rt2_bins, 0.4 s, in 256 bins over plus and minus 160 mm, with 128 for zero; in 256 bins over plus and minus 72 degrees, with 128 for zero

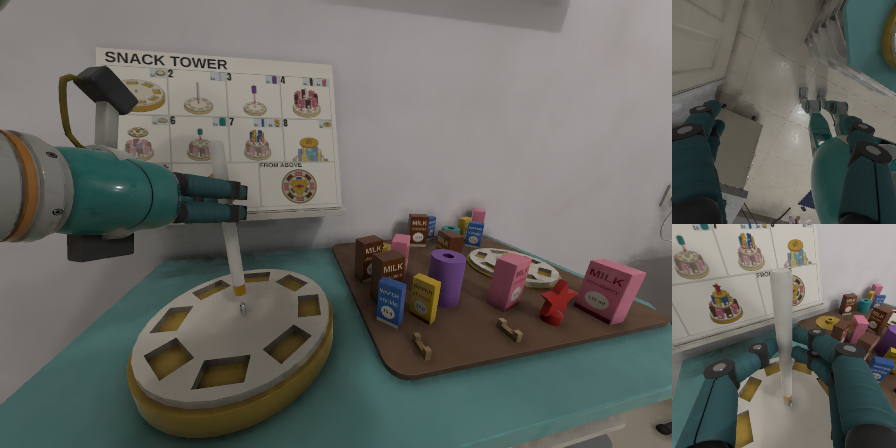R 484 -92 206, 64 -72 -25, -75 -67 0, 10, tips 0 -13 145, 12 14 146, -12 14 146. L 312 325 322, 0 0 -100, 0 -100 0, 126, tips 0 75 145, 12 -74 147, -12 -74 147. Base. Head -35 18. Camera 184 -53 264, 78 -54 -31, -57 -82 0

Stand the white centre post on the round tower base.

0 128 128 126 128 128 128 255 128 128 128 128 128 128 128 128 128 128 128 128 128 128 128 0 128 128 128 128 128 128 128 128 128 128 128 128 128 128
